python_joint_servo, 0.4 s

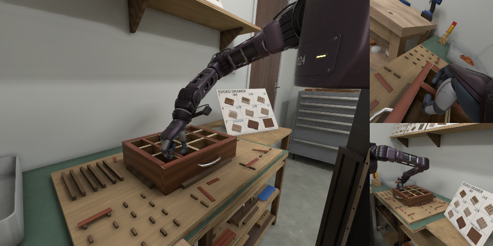R joints 70 58 -107 115 62 -27 19, 395 -110 93, -14 11 -98, 64 77 0, 17, tips 14 19 90, 14 60 92, 5 36 62, -8 34 56, -18 33 50. Torso joints 732. Base. Camera 311 354 322, 12 -96 -25, -99 -13 0
arm.servo_j([1.217, 1.004, -1.868, 2.000, 1.088, -0.466, 0.325])
arm.gripper.move(0.017)
arm.move_thumb(0.014, 0.019, 0.090)
arm.move_index(0.014, 0.060, 0.092)
arm.move_middle(0.005, 0.036, 0.062)
arm.move_ring(-0.008, 0.034, 0.056)
arm.move_little(-0.018, 0.033, 0.050)
torso.move(0.732)
base.move(0.000, 0.000, 0.000)

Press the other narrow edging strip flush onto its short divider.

arm.servo_j([1.209, 0.998, -1.868, 1.989, 1.083, -0.460, 0.324])
arm.gripper.move(0.010)
arm.move_thumb(0.014, 0.024, 0.090)
arm.move_index(0.014, 0.054, 0.092)
arm.move_ring(-0.008, 0.034, 0.055)
